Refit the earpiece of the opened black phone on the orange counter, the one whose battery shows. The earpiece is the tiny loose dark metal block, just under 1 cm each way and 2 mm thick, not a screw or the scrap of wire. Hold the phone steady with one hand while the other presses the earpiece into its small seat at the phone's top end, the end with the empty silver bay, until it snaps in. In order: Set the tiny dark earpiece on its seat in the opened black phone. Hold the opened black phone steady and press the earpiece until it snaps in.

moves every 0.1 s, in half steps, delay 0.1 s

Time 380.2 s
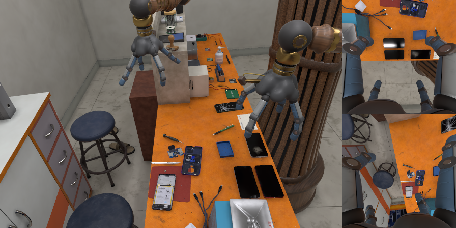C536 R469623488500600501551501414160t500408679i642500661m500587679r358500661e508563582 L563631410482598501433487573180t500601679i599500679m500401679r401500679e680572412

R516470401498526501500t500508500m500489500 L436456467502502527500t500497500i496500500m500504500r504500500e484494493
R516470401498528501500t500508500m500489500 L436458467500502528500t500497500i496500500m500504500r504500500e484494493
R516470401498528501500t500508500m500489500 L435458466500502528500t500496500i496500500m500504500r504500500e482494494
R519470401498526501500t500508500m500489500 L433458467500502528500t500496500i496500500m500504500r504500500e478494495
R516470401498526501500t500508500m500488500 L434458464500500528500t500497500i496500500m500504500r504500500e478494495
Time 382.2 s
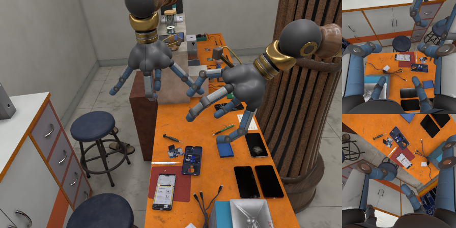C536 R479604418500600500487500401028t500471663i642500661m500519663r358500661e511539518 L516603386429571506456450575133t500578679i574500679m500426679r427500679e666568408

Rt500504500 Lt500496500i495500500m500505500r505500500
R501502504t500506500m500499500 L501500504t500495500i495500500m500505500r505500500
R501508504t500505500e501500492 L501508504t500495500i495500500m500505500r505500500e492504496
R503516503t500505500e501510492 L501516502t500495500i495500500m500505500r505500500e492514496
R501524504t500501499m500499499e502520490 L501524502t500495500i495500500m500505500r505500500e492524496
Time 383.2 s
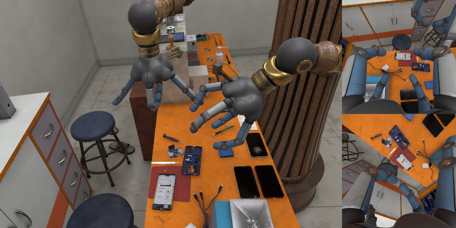C536 R479616418500600500487500401010t500483661i640500662m500513661r360500662e511552518 L516615386429571506456450575102t500563679i559500679m500441679r442500679e666581408

R503540503t500499502i505500496m500505503r495500496e504536489 L500540503t500495500i495500500m500505500r505500500e490538498
R500538503i507500495r493500495e504536489 L501538502t500495500i495500500m500505500r505500500e490538498
R501540504m500509506e504536489 L503540503t500494500i495500500m500505500r505500500e493538498
R501540504i506500495r494500495e504536492 L501540504t500494500i495500500m500505500r505500500e493538498
R503540503e505536491 L501540504t500494500i495500500m500505500r505500500e492538499
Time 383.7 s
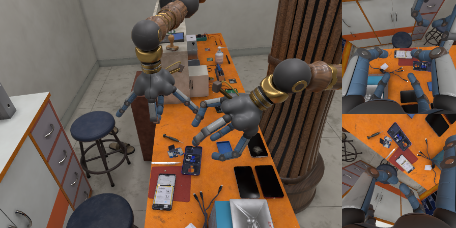C536 R479628418500600500487500401013t500484662i642500661m500516662r358500661e511564518 L516627386429571506456450575086t500554679i552500679m500449679r449500679e666593408

R503538503e504534489 L500538503t500494500i495500500m500505500r505500500e492536499
R501536504e502532490 L501536502t500494500i495500500m500505500r505500500e492534496
R500536503e502534490 L501536502t500494500i495500500m500505500r505500500e492536496
R500538503e504536489 L503538503t500494500i495500500m500505500r505500500e493538498
R503538503e504536489 L501538504t500494500i495500500m500505500r505500500e493538498
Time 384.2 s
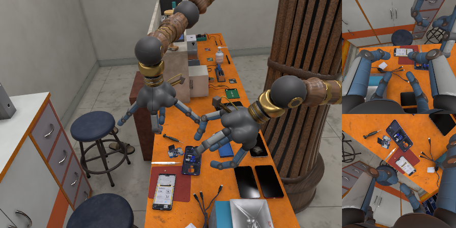C536 R479639418500600500487500401013t500484663i646500658m500517663r354500658e511575518 L516638386429571506456450575069t500545679i544500679m500456679r457500679e666604408

R503540503e504536492 L500540503t500494500i495500500m500505500r505500500e492538499
R501540504e504536492 L500540503t500494500i495500500m500505500r505500500e490538498
R500540503e504536492 L503540503t500494500i495500500m500505500r505500500e493538498
R500540503e504536489 L503540503t500495500i495500500m500505500r505500500e493538498
R503538503e502536490 L501538502t500494500i495500500m500506500r505500500e493538498
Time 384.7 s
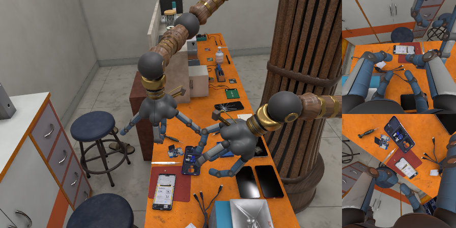C536 R479650418500600500487500401013t500484663i646500658m500517663r354500658e511584518 L516649386429571506456450575054t500536679i538500679m500462679r463500679e666613408

R503538503e504536492 L500538503t500494500i494500500m500506500r506500500e492538496
R500542503e504538492 L500540503t500494500i494500500m500506500r506500500e492540499
R500540503e504538492 L500540503t500494500i494500500m500506500r506500500e492540499
R503540503e504538492 L501540502t500494500i494500500m500506500r506500500e493540498
R503542503e504538492 L503542503t500494500i494500500m500506500r506500500e493540498
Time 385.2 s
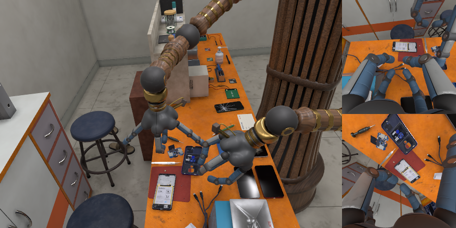C536 R479662418500600500487500401013t500484663i646500658m500517663r354500658e511598518 L516661386429571506456450575035t500526679i529500679m500472679r472500679e666627408

R501542502e505538491 L503542503t500494500i494500500m500506500r506500500e493540498
R500538503e504538492 L500540503t500494499i494500499m500506499r506500499e493538498
R501538504e504536492 L500538503t500494499i494500499m500506499r506500499e493538498
R501536504e502534493 L500536503t500495500i494500500m500506500r506500500e493536498
R501530502e501532492 L501530502t500496500i495500500m500505500r505500500e493534495
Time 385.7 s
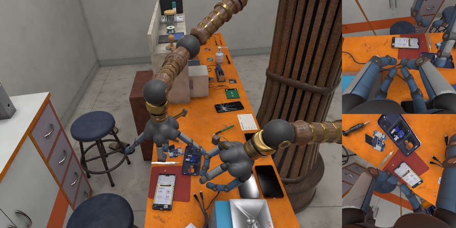C536 R479674418500600500487500401013t500484663i646500658m500517663r354500658e511609518 L516673386429571506456450575017t500516679i520500679m500480679r481500679e666638408

R501522502e501526492 L501522502t500496500i495500500m500505500r505500500e493528495
R501514502e504516492 L503514503i494500500m500506500r505500500e495516497
Lt500496497i493500496m500507496r507500496e493504498
R503500503 Lt500499500i498500499m500502499r502500499
Lt500498499i495500498m500504498r505500498
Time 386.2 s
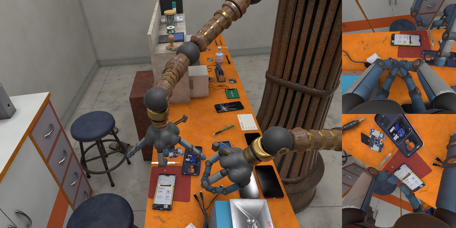C536 R479678418500600500487500401013t500484663i646500658m500517663r354500658e511614518 L516677386429571506456450575004t500511678i513500678m500488678r488500678e666643408

Lr505500498
Li495500498m500505498
Lt500500501i499500500m500500501r501500500
R499504506500510500500
R499512508500520500500 Lr501500500
R499518508500528500500
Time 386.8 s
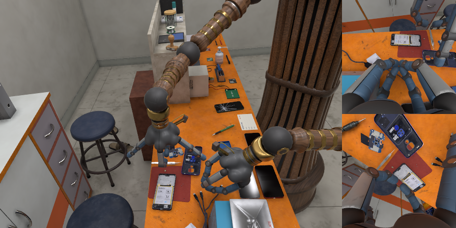C536 R479679418500600500482500402013t500484663i646500658m500517663r354500658e511615518 L516678386429571506456450575005t500512679i513500679m500487680r487500680e666643408

R498518510498532501500 Lm500501499
R498520510498534501500
R498520510500534500500
R499518508499534498500
R501520510500532500500
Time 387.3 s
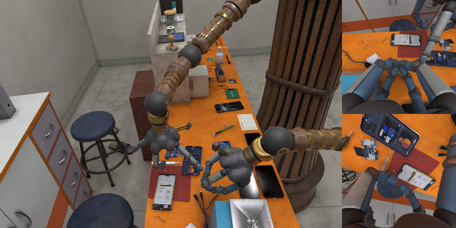C536 R478685420500600500453500412013t500484663i646500658m500517663r354500658e513619519 L516678386429571506456450575005t500512680i513500679m500487679r487500680e666643408

R499520511500532500500
R498518510500534500500
R498520510500534500500
R499520508500532500500e504502499
R499518508498532501500
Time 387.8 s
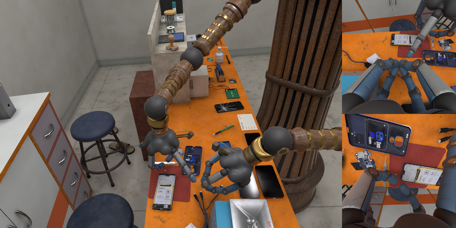C536 R477691422500600500427500431013t500484663i646500658m500517663r354500658e515623520 L516678386429571506456450575005t500512680i513500679m500487679r487500680e666643408

R498518510498532501500
R499520511500534500500
R498518510500532500500
R499514508500526500500
R501510507500520500500
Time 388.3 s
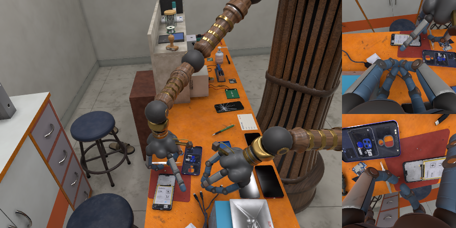C536 R477696424500600500410500457013t500484663i646500658m500517663r354500658e516626521 L516678386429571506456450575005t500512680i513500679m500487679r487500680e666643408

R499506506500512500500
hold
hold
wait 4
R503498503
R504496505
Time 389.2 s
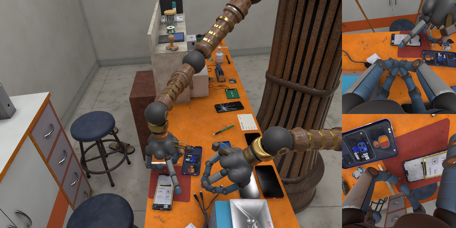C536 R476697425500600500407500463013t500484663i646500658m500517663r354500658e517627522 L516678386429571506456450575005t500512680i513500679m500487679r487500680e666643408

hold
hold
hold
R500512503498502501500
R500524503498504501500
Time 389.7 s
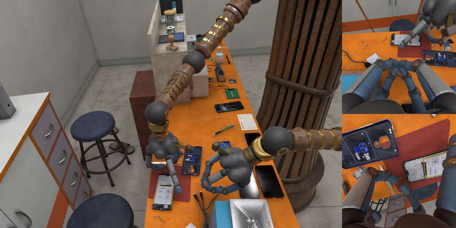C536 R476698425500600500407500464013t500484663i646500658m500517663r354500658e517627522 L516678386429571506456450575005t500512680i513500679m500487679r487500680e666643408

R500524503
R498516501
R500512503
R503508503
hold
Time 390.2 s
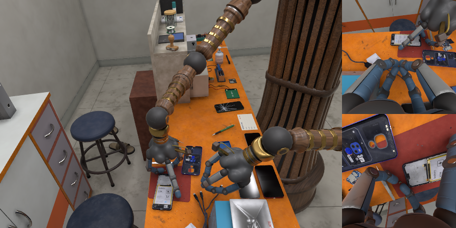C536 R476703425500600500406500465013t500484662i646500658m500517663r354500658e518629522 L516678386429571506456450575005t500512680i513500679m500487679r487500680e666643408

hold
Rt500502500m500498500
Rt500504500m500495500
Rt500505500
Rt500504500m500495500
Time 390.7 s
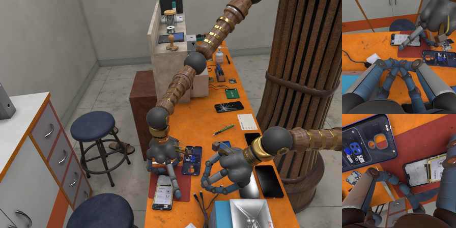C536 R476703425500600499406500465006t500487662i646500658m500513663r354500658e518629522 L516678386429571506456450575005t500512680i513500679m500487679r487500680e666643408

Rt500504500m500495500
Rt500504500m500495500
Rt500504500m500495500
Rt500501499i499500501m500498498r501500501
Ri497500502r503500502
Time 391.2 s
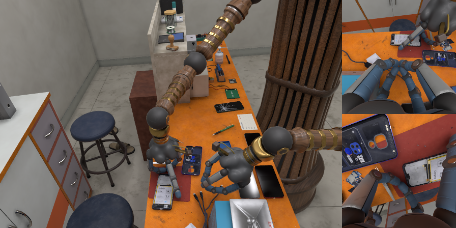C536 R476703425500600499406499465000t500491664i646500658m500509664r354500658e518629522 L516678386429571506456450575005t500512680i513500679m500487679r487500680e666643408

Ri496500503r504500503
R501500502i496500503r504500503
Ri495500504r505500504
hold
R500498503
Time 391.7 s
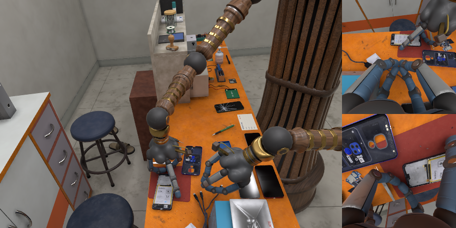C536 R476703425500600499406500465000t500491662i640500663m500510663r361500663e518629521 L516678386429571506456450575005t500512680i513500679m500487679r487500680e666643408

R500492503
R501484502
R501478502500498500500
R501476502500494500500
R500482500500482500500
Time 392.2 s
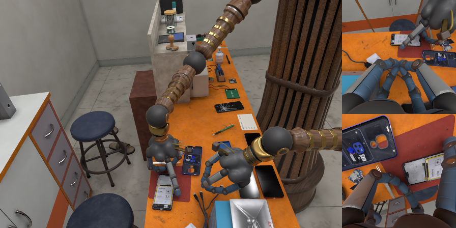C536 R476700425500600499407500464000t500491663i638500664m500510663r362500664e518628522 L516678386429571506456450575005t500512680i513500679m500487679r487500680e666643408

R499490496500470500500
R499496496499464498500i499500501r501500501
R499496496499464498500
R499494496500464500500e493476485
R501494494500464500500
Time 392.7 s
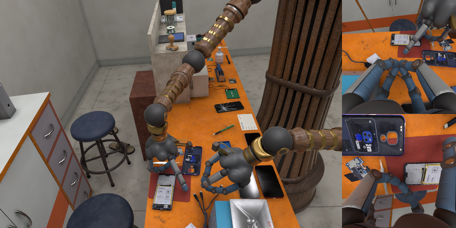C536 R476698423500600499424500436000t500491663i637500665m500510663r363500665e516624520 L516678386429571506456450575005t500512680i513500679m500487679r487500680e666643408

R499494496499464498500
R499496496499464498500
R499494496500464500500
R499496496500464500500
R499494496499464498500
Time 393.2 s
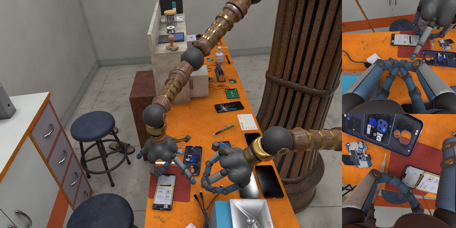C536 R475698421501600499450500413000t500491663i637500665m500510663r363500665e515621518 L516678386429571506456450575005t500512680i513500679m500487679r487500680e666643408

R497494497499464498500
R499494496498464501500
R501496494498464501500
R500496497500470500500
R499496498500480500500
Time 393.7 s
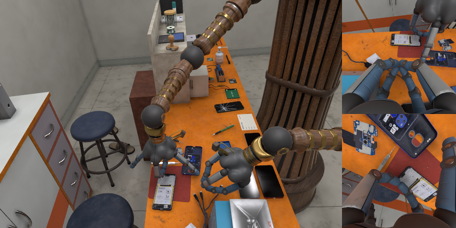C536 R475697419502600499482500402000t500491663i637500665m500510663r363500665e515618515 L516678386429571506456450575005t500512680i513500679m500487679r487500680e666643408

R500496500500488500500
hold
hold
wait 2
R507508502 L493502504
R511518501499498498500 L481504505
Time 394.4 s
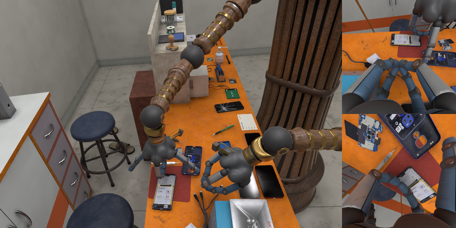C536 R474697418502600500487500401000t500491663i637500665m500510663r363500665e515617515 L516678386429571506456450575005t500512680i513500679m500487679r487500680e666643408

R510520499 L471508509r501500499
R506514501 L461512509
R504510502 L453516513
R503506503 L449516514500502500500
L446518514e445480499
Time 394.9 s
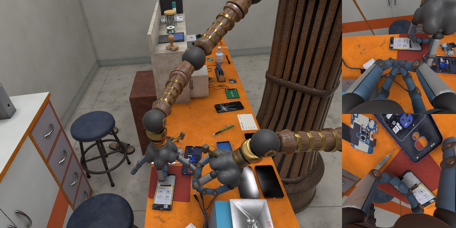C536 R476701418503600499488500401000t500491663i637500665m500510663r363500665e517619514 L505682388430571507456450575005t500512680i513500679m500487679r487500679e655641408

Rm500499499 L446518514e445480499
Rt500500499m500499500 L448518512e444484505
Rt500499500m500501500 L449516511e442484509
R503492503t500498500m500502500 L453514513498500501500e448484510
R503484503t500496501i501500499m500504500r499500499 L462514514
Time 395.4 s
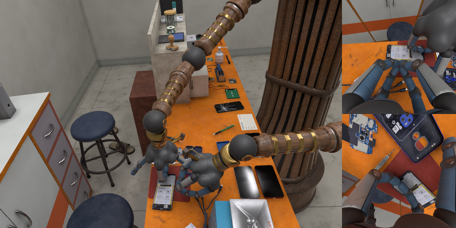C536 R476701418503600499488500401000t500490662i637500665m500510663r363500665e517619514 L490687391430571507457450575005t500512680i513500679m500487679r487500679e641636409

R501466504t500495500i504500497m500506500r496500497 L474508509
R501454504t500496500i506500495r494500495e489480499 L485504504
R503456503i506500495r494500495e489478496 L494500502
R504468502i505500496r495500496
R501480502
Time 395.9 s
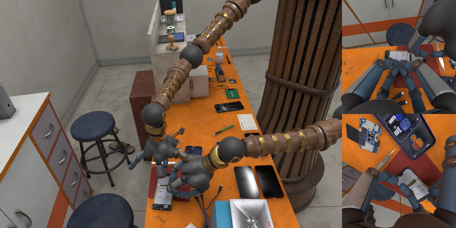C536 R476693418502600499488499401012t500485663i643500660m500516663r357500660e513617516 L485689392430571507457450575005t500512680i513500679m500487679r487500679e637635410

Ri502500498r498500498
hold
R503498503
Ri504500497r496500497
hold
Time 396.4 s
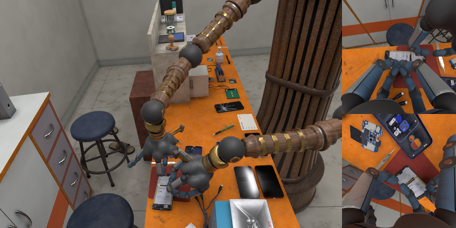C536 R476691418503600499488500401012t500485663i643500661m500516663r358500661e513616516 L485689392430571507457450575005t500512680i513500679m500487679r487500679e637635410

Ri503500497r497500497
hold
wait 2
L503496503
hold
L503496503
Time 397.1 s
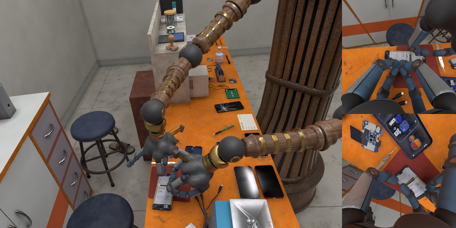C536 R476691418503600499488500401012t500485663i646500657m500516663r354500657e513616516 L485689393430571507457450575005t500512680i513500679m500487679r487500679e637635410

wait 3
Rt500502501i495500505m500500502r505500505
Rt500514503i471501521m500502510r529501521
Rt500531503i429503533m499508521r571502533
Rt500540494i406505528m499515522r594503528
Rt500530492i416504513m499512515r584503513
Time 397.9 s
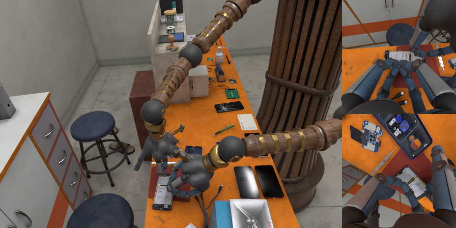C536 R476691418503600499488500401000t500514667i585503689m499526684r415502689e513616516 L485689393430571507457450575005t500512680i513500679m500487679r487500679e637635410

Ri448502500m500502505r552502500
Rm500498501
Rt500501499i493500498m500496498r507500498
Rt500498502i490499490m500486488r510499490
Rt500485511i489497471m501493469r511497471
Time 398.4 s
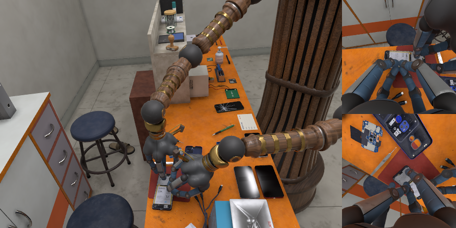C536 R476691418503600499488500401000t500526662i531505688m499530687r469504688e513616516 L485689393430571507457450575005t500512680i513500679m500487679r487500679e637635410

Rt500478515i498496451m501498451r502497451
Rt500477515i511496454m501504452r489498454
Rt500476515i513498476m501499466r487499476
Rt500491504
Rt500493503i504500497m500503496r496499497
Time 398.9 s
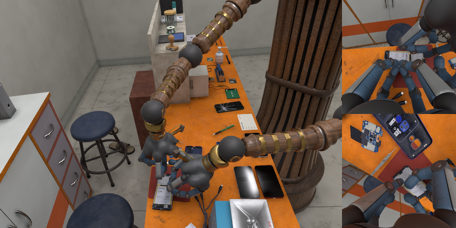C536 R476691418503600499488500401010t500504676i532500635m500534636r468500635e513616516 L485689393430571507457450575005t500512680i513500679m500487679r487500679e637635410

Rm500501496
R501500502t500497502i502500497r498500497 L501504502
R501502502501498502500 L498512501
R501506502 L497520503
R501510502500500503500 L497524503
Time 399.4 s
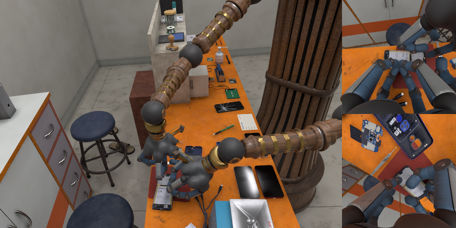C536 R476692418502600500489500401015t500500678i534500632m500534632r466500632e514616516 L484692393430571507457450575005t500512680i513500679m500487679r487500679e636636411

R501512502500500503500 L498522501
R503512503501500504500 L500514500
R504510502 L501508502
R503508500 L503508503500502500500
R501506502 L503506503
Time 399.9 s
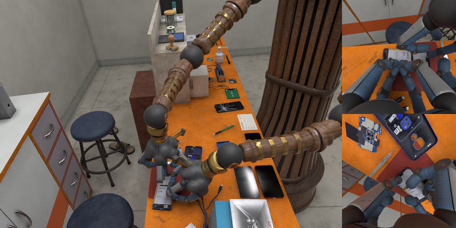C536 R476695418500600500488500401014t500500678i534500632m500534632r466500632e515617515 L484696393430571507457450575005t500512680i513500679m500487679r487500679e635637412

R501504502
R503504503
R503506503 Lr501499500
R501506504 Lr502499500
R502506506 Lm499501500
